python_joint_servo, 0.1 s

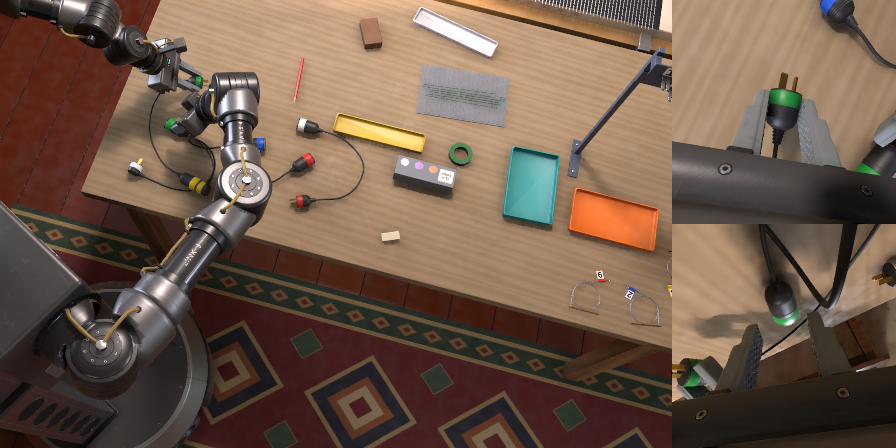R joints 76 -5 -86 50 -67 17 46, 540 119 63, -24 54 -81, -97 -19 16, 41. L joints 83 38 -106 96 -35 -17 -95, 632 178 59, 46 -37 -81, -77 -61 -16, 27. Torso joints 713. Base. Camera 134 -609 1571, 28 19 -94, 66 -75 5
right.servo_j([1.322, -0.091, -1.495, 0.869, -1.172, 0.294, 0.802])
right.gripper.move(0.041)
left.servo_j([1.444, 0.663, -1.845, 1.669, -0.607, -0.295, -1.662])
left.gripper.move(0.027)
torso.move(0.713)
base.move(0.000, 0.000, 0.000)

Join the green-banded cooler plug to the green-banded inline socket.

right.servo_j([1.317, -0.094, -1.498, 0.863, -1.166, 0.291, 0.799])
left.servo_j([1.444, 0.662, -1.845, 1.668, -0.608, -0.294, -1.662])
left.gripper.move(0.000)
